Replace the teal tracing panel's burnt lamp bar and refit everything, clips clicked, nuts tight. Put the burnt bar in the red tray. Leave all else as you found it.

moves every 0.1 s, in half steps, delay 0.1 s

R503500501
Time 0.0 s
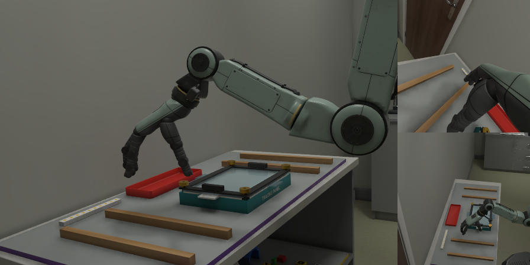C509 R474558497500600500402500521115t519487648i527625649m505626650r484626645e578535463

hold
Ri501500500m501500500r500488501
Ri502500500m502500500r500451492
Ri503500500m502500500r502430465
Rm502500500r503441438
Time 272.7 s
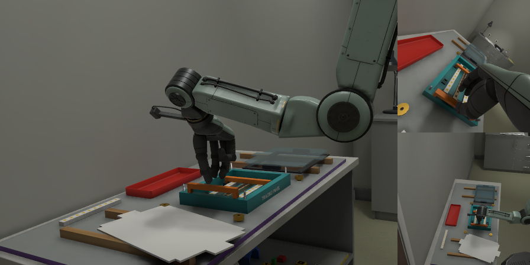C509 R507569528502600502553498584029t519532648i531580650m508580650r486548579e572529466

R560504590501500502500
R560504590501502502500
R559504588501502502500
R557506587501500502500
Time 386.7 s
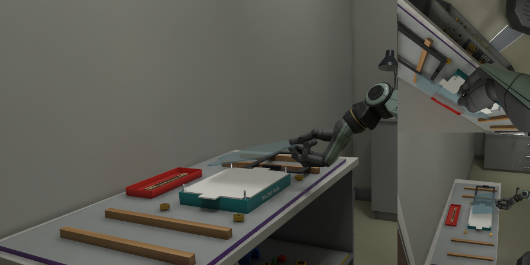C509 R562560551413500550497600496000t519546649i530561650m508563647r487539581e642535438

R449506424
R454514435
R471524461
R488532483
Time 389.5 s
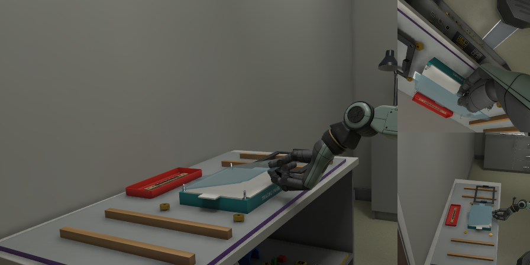C509 R547571535413506550502600491000t519546649i530561650m508563647r487539581e647535437

R499500496489500487500
R499500496489500487500
R499502498491500484500
R499504498491500484500
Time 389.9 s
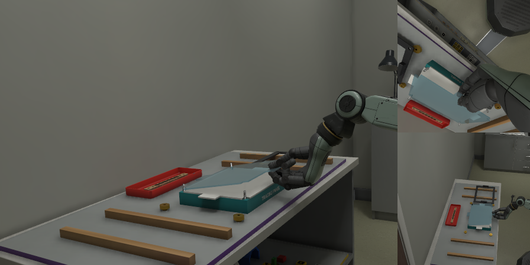C509 R547571535415520549513598484000t518546648i530561650m508563648r487539581e644535441

R499504498491500484500
R499504498491500484500
R497504499488500483500
R497504499488502483500
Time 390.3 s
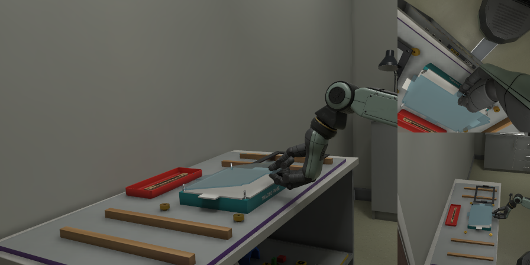C509 R547573535418533547525594477000t518547648i530562650m508564648r487539581e640535445

R497506499491500486500
R499506498492500488500
hold
R499502498499500496500
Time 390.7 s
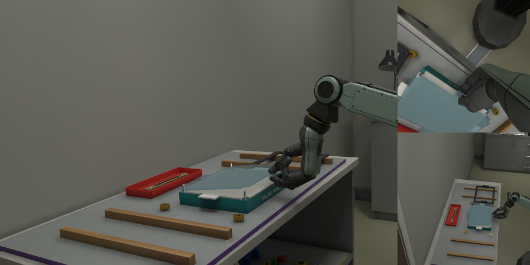C509 R547574535422545544534589471000t518547648i530563650m508565649r487539581e635535450

hold
hold
R499504498
R497508499
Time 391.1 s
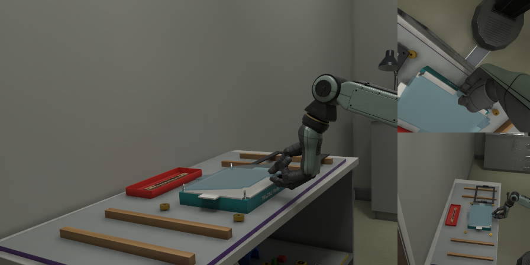C509 R547574535423546544535589470000t518547648i530563650m508565649r487539581e635535451

R499510498
R499512498
R499514498
R499514498
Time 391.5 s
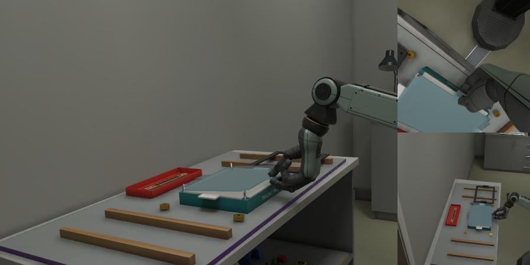C509 R547576535422545544535589470000t518548648i530563650m508565649r487539581e635535451

R501514497
R501516497
R501516497
R501514497
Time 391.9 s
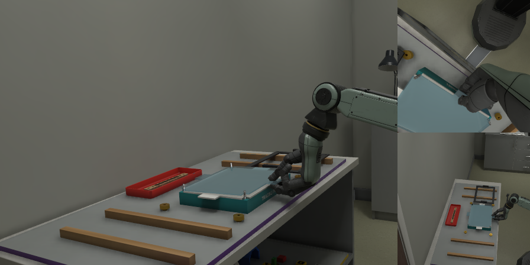C509 R547579535422545544535589471000t518548648i530563650m508566649r487539581e635535450

R499510498
hold
hold
R499504498496500495500t506539480i495478490m498481489
Rt502514495i498492497m499493497
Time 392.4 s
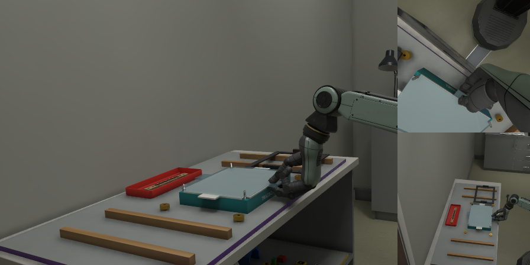C509 R547580535422545544535589471000t518548648i530563650m508566650r487539581e635535450

Rt500499500i499500500m499500500
Ri498500500m500501500
Ri500500499
Rt500501499i500501499m500501499
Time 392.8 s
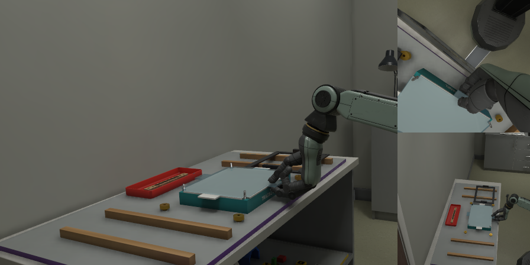C509 R547581535423546543536588469002t518545648i530565651m508567650r487539581e635535451

Rt500499499i500503499m500503499
R497502499t501495500i500509500m500507500r500503500
Rt501494500m500507500r500505500
Rt502494500m500504500r500505501
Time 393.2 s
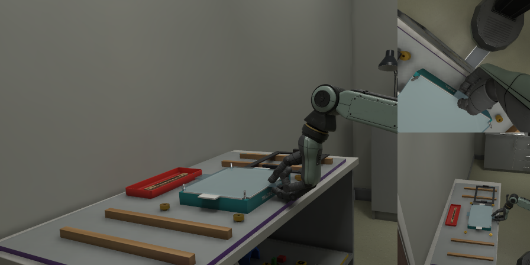C509 R547581535423547543537588469008t518542648i530568650m508571649r487540581e635535451

Rt501498500i500501500m500500501r500505500
Rm500499501r500504499
R503500495t500501501m500499500
R515500489
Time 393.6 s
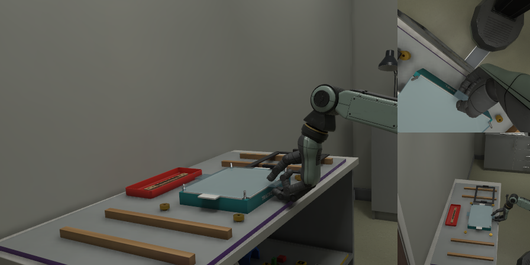C509 R547581535423547543537588469017t520538648i530574650m508574650r487547580e634535451

R528498481
R533482477t500501500
R529462480
R517444495505496496500
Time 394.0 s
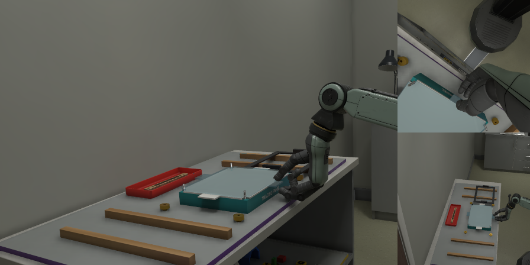C509 R552579532423547543537588469016t520538649i530574650m508574650r487548580e638535447

R503434518509490489500
R490448549517478476500
R482470575523468467500
R480484582526464462500
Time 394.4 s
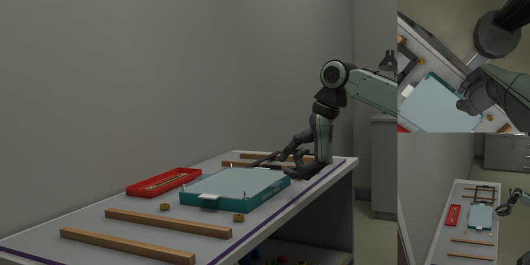C509 R554567536424551540547586479016t520539649i530574650m508574650r487548580e635535451

R482488581525464461500
R484490576523462459500
R487494573520462458500
R489496571520462456500
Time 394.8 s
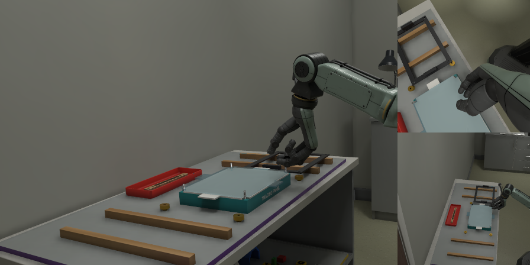C509 R551564553431566529571570511016t520539649i530574650m508574650r487548580e622532465

R489496566518464457500
R491496564515464455500
R492496561513462454500
R495500558509462455500
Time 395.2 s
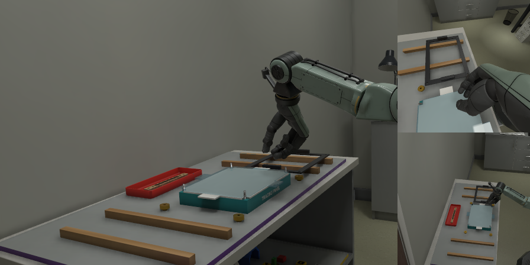C509 R550564568448583521582541540016t520539649i530573650m508574650r487548580e611526476

R497506556509464455500
R496514554506464454500
R497520551506464452500
R499528549504464453500
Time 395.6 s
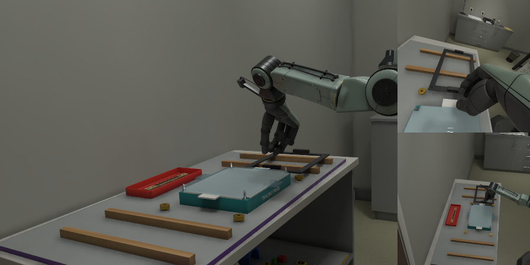C509 R550566581474596514576511564016t520539649i530573650m508574650r487548580e602520485

R499534544503466455500
R500528534503472463500
R501518523502482474500
R501510510502490487500
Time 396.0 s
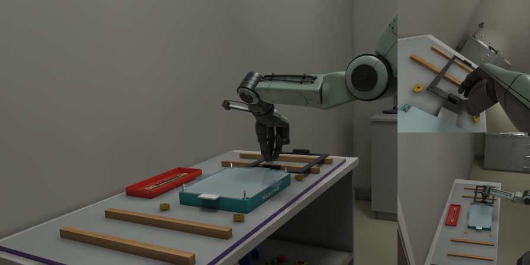C509 R552573590503599512558488581016t520539649i530573650m508574650r487548580e595512492

hold
hold
hold
R499504498t500499500i500501500m500501500
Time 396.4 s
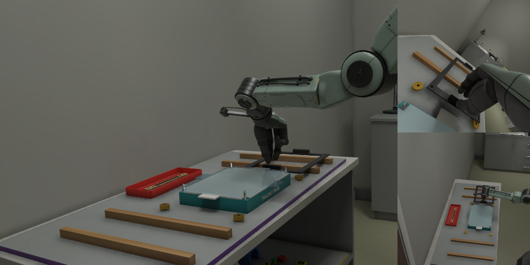C509 R552574592509599513553485583016t520539649i530573650m508574650r487548580e593511493

R502508499t500495500i500505500m500505500
R502510499m500505500
R501512497500502500500t500496500
R501514497
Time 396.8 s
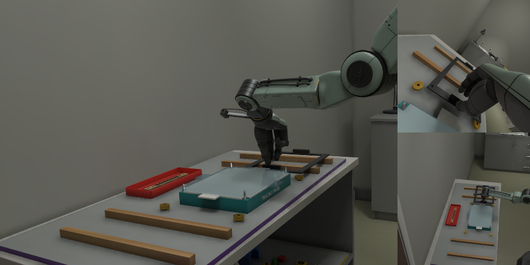C509 R552575592508599513553485583023t520535649i530577650m508577650r487548580e593511493

R501518497
R501522497
R501520497
R501512497
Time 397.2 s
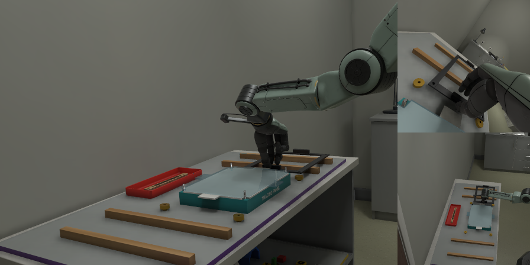C509 R552579592509599513554485583026t519534649i530578650m508579650r487548580e593510494

hold
R501500496
hold
Rt500503500i500498500m500498500
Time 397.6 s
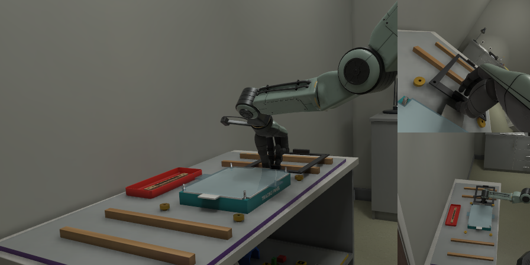C509 R553581592509599513554485583026t519534649i530578650m508579650r487548580e592510495

Rt500507500i500494500m500495500
hold
Rt500506500i500494500m500495500
Rt500501500i500499500m500499500
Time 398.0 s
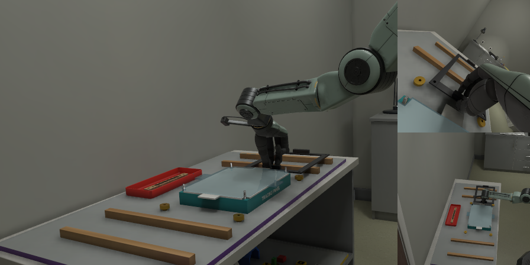C509 R553581592509599513554485583016t520539649i530574650m508575650r487548580e592510494

Rt500506498i500497499m500498499r500501499
Rr500501498
Rt501509498i500494499m500495499r500500497
Rt501509498r500500497
Rt501509497i499494498m499495498
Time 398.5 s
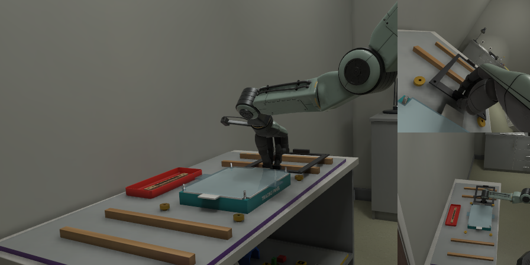C509 R553581592509599513554485583011t520542648i531571650m508572650r487549577e592510494

Rt501511497i499493498m499494498r500501498
Rt501513496i499492497r500501498
Rt501514496m500494498r500501497
Ri498492497m500494497
Rt502516495m500493497r500500497
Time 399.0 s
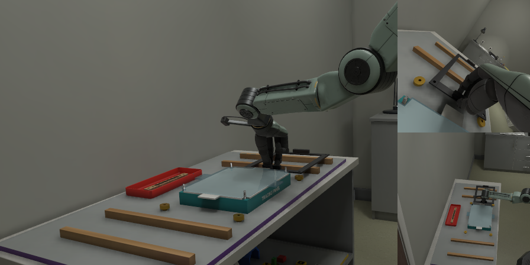C509 R553581592509599513554485583009t520542648i531570650m508571650r487550574e593510495

Rt502517495i498491497r500501497
Rt502516495r500501497
Rt502515495i499492497r500501497
Rt501513497i499493498m499494498
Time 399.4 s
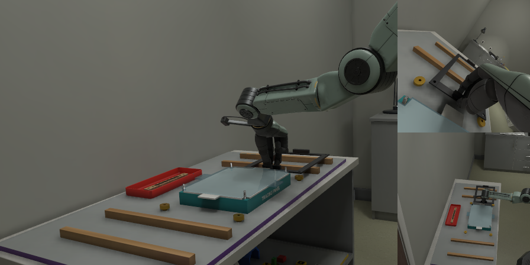C509 R553581592509599513554485583009t520542649i531570650m509571650r487551570e592510495

Rt501511497m499495498r499501498
Rt501510497i499494498m499496498
R502500499t501508497i499495498
Rt501506499i499496499m500497499
Rt501505499m500498499r500499501
Rt501509497i499495498m500496498r501499502
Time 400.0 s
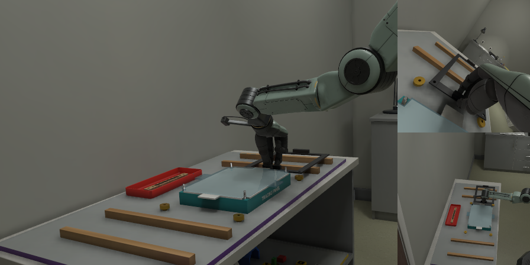C509 R553581592509599513554485583010t519542649i531570650m508571650r486552568e593510495

Rt501510497i499494498r500499501
Rt502514496i499493498m500494498
Rt503522493i498488496m499490496
Rt504529488i497484494m499486494
hold
Rt503526490i498485494m499488494r500501499
Rt503523492i498486495
Rt503522492i498487495m500489495
Rt502520493i498488496m500490496
